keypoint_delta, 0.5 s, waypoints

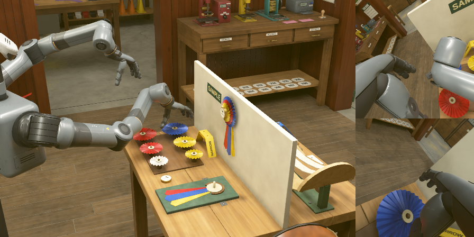R -31 925 1882, -1 100 0, 68 0 73, 96, tips 17 -37 107, 32 130 107, 6 130 108, -20 130 105. L -227 674 1809, 0 100 0, -67 0 -74, 96, tips 17 13 122, 29 -106 123, 6 -107 125, -18 -107 121. Base. Camera 990, -1 43 90, 100 2 0

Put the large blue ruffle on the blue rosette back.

R498530503500501500500501500t500509509i499490508m500490508r501489509
